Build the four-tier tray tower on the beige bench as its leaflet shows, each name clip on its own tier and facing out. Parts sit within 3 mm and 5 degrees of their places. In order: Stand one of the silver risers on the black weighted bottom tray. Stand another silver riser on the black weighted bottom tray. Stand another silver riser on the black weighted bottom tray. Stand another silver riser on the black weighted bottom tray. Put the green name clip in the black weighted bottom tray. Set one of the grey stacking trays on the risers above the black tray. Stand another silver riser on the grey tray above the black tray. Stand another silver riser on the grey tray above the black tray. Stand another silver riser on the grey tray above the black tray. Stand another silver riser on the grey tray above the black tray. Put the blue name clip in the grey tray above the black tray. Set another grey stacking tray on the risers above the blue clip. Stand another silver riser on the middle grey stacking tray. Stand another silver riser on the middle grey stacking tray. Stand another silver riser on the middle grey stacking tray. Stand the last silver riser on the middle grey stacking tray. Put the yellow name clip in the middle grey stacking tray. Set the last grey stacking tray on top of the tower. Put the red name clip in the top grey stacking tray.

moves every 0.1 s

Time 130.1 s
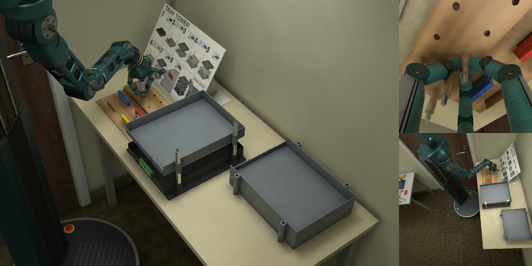C544 R443826652500600500426500432013t500485653i512507653m487508653e404760579

Rt500504497i493496495m507496496
Rt500509495i487492491m513493492
Rt500512493i483490489m517490489
Rt500512494i484491490m516491490
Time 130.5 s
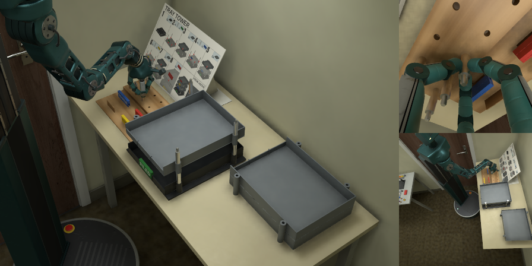C544 R443826652500600500426500432010t500486651i510506652m488507652e404760579

Rm515491491
hold
hold
R500489500
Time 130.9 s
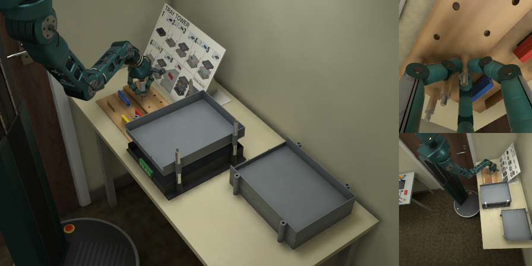C544 R443826652500600500426500432010t500487651i510506652m488507652e404760579

R500478499
R500468494500504501500
R501462487501508501500
R501463473501513501500
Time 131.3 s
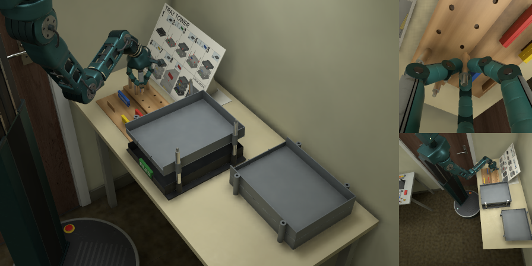C544 R443811648500600502421501438010t500487651i510506652m488507652e404761576

R501468460500517501500
R502471453500518501500
R501474451500518501500
R501476451500518501500
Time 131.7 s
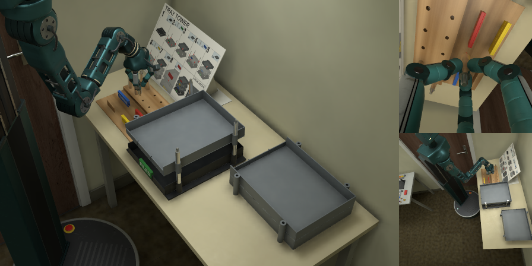C544 R444799627499600504408501462010t500487651i510506652m488507652e400765565

R501477450500518501500
R501478450499518501500
R501480450499518501500
R501484450498517500500
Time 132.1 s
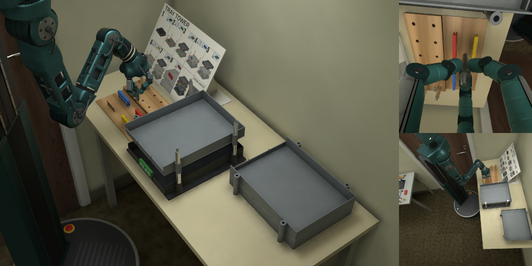C544 R444789606499600505401500488010t500487651i510506652m488507652e397768556

R501489452497516500500
R501494462496512500500
R501497474496508500500
R501499487
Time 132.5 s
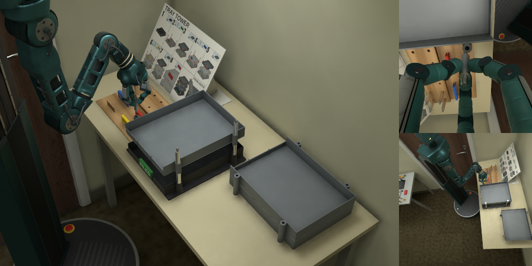C544 R444787591500600501400500503010t500487651i510506652m488507652e394768550

hold
hold
hold
R500501500
R500502500
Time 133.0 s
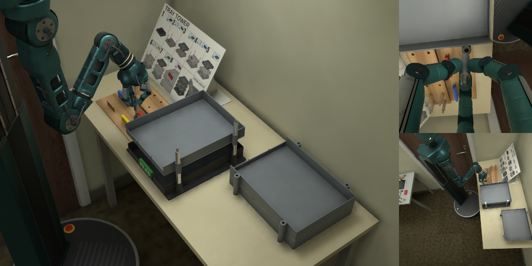C544 R445787591500600500400500503010t500487651i510506652m488507652e394768550

R499504500500499500500
R499504500501498500500
R499504500501497500500
R499504499501498500500
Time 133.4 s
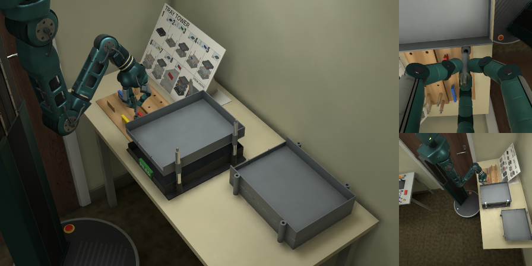C544 R444789591500600501400500501010t500487651i510506652m488507652e393768548

R499505499501498500500
R500505500
R500504500
R500503500
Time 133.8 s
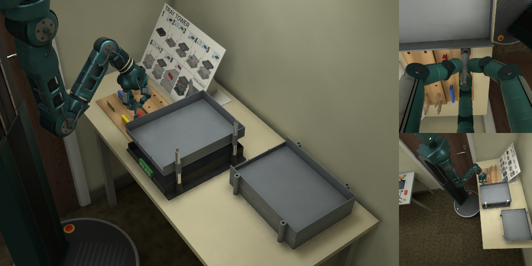C544 R444791591500600502400500499010t500487651i510506652m488507652e391769546

R500502500
R500502500
R500502500
R500503500
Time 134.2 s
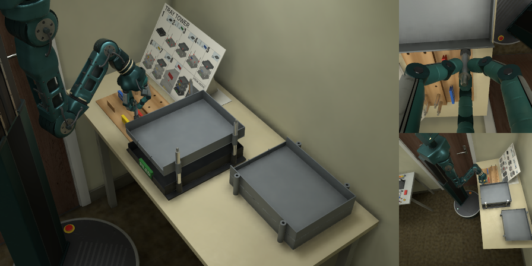C544 R444792591500600502400500499010t500487651i510506652m488507652e391769546

R500504500
R500505500
R500505500
R500505500
